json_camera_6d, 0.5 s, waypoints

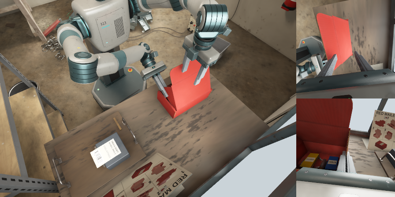R 96 -21 819, 49 87 -2, -84 47 -28, 2. L 181 -98 679, -1 51 86, 54 73 -43, 70. Base. Camera 811, 0 -51 -86
{"right": {"position": [0.096, -0.021, 0.819], "rotation": [0.236, -0.157, -0.959, -0.838, 0.466, -0.283], "gripper": 0.002}, "left": {"position": [0.181, -0.098, 0.679], "rotation": [0.845, -0.458, 0.277, 0.535, 0.728, -0.429], "gripper": 0.070}, "base": [0.000, 0.000, 0.000]}

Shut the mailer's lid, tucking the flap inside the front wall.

{"right": {"position": [0.096, -0.020, 0.821], "rotation": [0.244, -0.147, -0.959, -0.837, 0.467, -0.285], "gripper": 0.000}, "left": {"position": [0.151, -0.102, 0.730], "rotation": [0.844, -0.459, 0.279, 0.537, 0.725, -0.431], "gripper": 0.070}, "base": [0.000, 0.000, 0.000]}
